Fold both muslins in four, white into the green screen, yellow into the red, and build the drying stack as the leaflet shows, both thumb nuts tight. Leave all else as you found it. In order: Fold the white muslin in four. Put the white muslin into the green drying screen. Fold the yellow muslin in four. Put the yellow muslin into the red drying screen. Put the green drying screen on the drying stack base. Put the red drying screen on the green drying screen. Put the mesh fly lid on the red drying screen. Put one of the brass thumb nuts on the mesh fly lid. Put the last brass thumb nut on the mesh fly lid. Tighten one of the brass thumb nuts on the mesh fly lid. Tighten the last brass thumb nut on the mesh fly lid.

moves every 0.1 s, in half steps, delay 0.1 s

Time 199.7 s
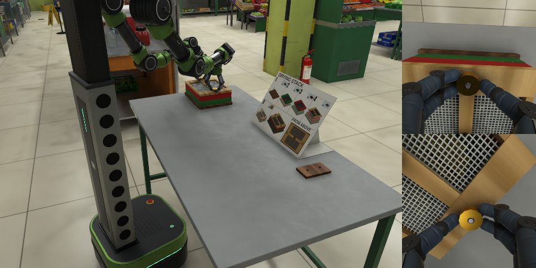C527 R517655695500600500595500469024t500479645i512521646m488521646e486596616 L498654749500600499591500540025t500521646i512479647m488479647e420611683

R498498501500576500500t500507498i500494498m500493498 L498500496502576499500t500489495i500510496m500511496
R498498501500614500500 L498500496502614499500i500510497
R499496498500632500500m500493498 L498498496502632499500t500488496i500511497m500510497
R499498498501638502500 L498498496499640498500
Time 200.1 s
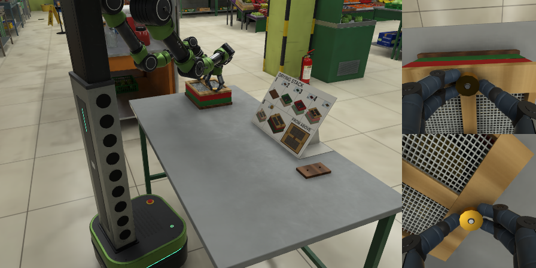C527 R517655695500600500583499444021t500481644i512519645m488520646e484600612 L498655749499600500599501514021t500519644i512481646m488482645e420610685

R499498498503640501500t500507497i500494498m500492497 L498498496499642498500
R499498498502640499500t500509497m500491497 L499498498497642499500
R497498499502634499500t500507497m500493498 L501498497497636497500t500491497i500508498m500507498
R497498499504598498500t500503500i500499500m500498500 L500498496497600497500t500497499i500502499m500502499
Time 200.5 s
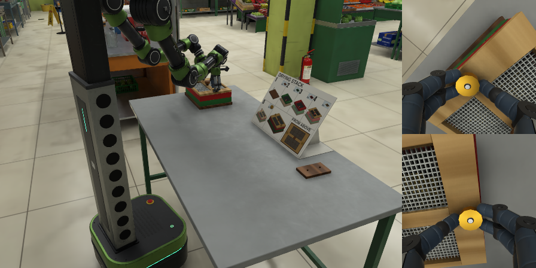C527 R517655695500600499522499402021t500481644i512518645m488519646e477608604 L497655749499600501582501443020t500519644i512481646m488482646e425603694

R497498499504548498500t500499500i500501500m500502500 L501498497497550499500t500501500i500499500m500499500
R497498499502480499500t500498500i500502500m500503500 L501498497499482498500t500502500i500498500m500498500
R497498497499424498500t500499500 L502498499500426500500
R498498496499386498500 L501498497500388500500
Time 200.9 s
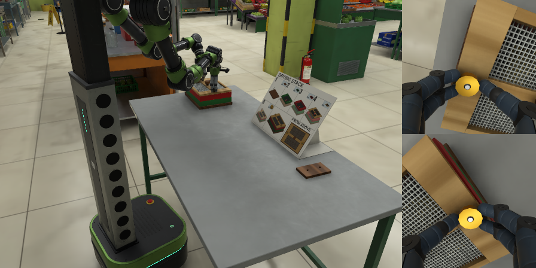C527 R517655695500600500486500401024t500479644i512521646m488520646e473610602 L497655749500600500556500417024t500521644i512480646m488480646e429598699

R499498498502368499500 L501498497500370500500
R499498498503362501500 L500498496499362498500m500501500
R497498499503360503500 L501498497499360498500
R497498499501360502500 L501498497501358497500
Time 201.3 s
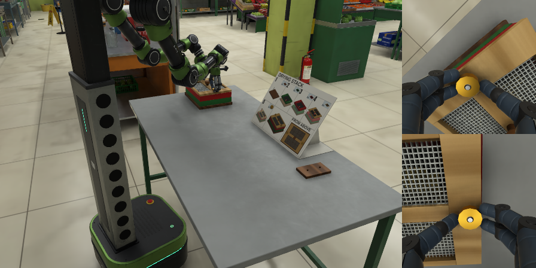C527 R517655695501600499556499417026t500479644i512521646m488521646e481604609 L497655749499600500597501476025t500522644i512479646m488480646e422607689

R497498499501366502500t500502501i500498501m500498501 L502498499501366497500t500503502i500502501m500502501
R497496497501402502500i500497501m500497501 L502498499503404497500t500498500i500502500m500502500
R497496497502452504500i500502501 L502498499503454497500t500492498i500507498m500506498
R497498499501520502500t500502499i500498499m500498499 L501500497502522499500t500487495i500510496m500509496
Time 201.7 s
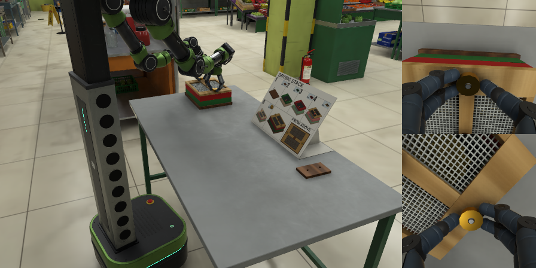C527 R517655695501600500595499469024t500481645i512521647m488521647e486596616 L498655749500600499591501540024t500522645i512480646m488481646e420611683

R500500500500578500500t500507497i500493498m500494498 L500498496502576499500t500489496m500509497
R500500500500616500500 L500498496500614500500t500489496i500511497m500509497
R499498498501632502500t500508496i500492497m500492497 L500498496502632499500m500509498
R499498498503638501500t500510496i500492497m500491497 L500498496499638498500m500508498
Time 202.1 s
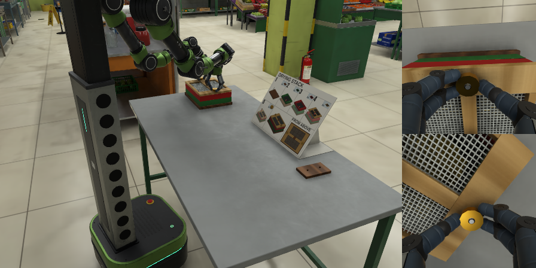C527 R517655695501600499583499444021t500482644i512520646m488520646e484600612 L498655749499600500599501514020t500519644i512481645m488483645e420609685

R499498498503640501500t500512496i500490497m500490497 L500498496499640498500t500491497i500510497m500507498
R499498498503642501500 L500498496498640496500t500489497i500511497m500508498
R497498499503634501500 L500498496497634497500
R497498499504598498500 L500498496497600497500
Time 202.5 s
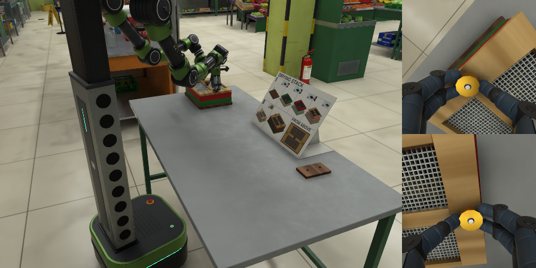C527 R517655695500600499522499403020t500482644i512519646m488518646e477608605 L497655749499600501582501443020t500519644i512481646m488483646e425603694

R497498499504558498500 Lm500509497
hold
Rt500510496i500493498m500494498
Rt500510497
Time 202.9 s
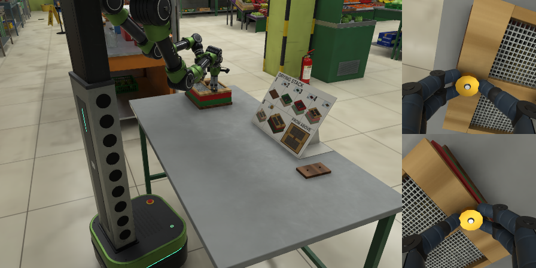C527 R518655695500600500480500402019t500482644i512519646m488518646e473610602 L497655749500600500551500414020t500519644i512481646m488483646e430597700

hold
R499498498 L498498496
hold
hold
hold
L498498496500500500500
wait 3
Lt500490496i500510497m500508497
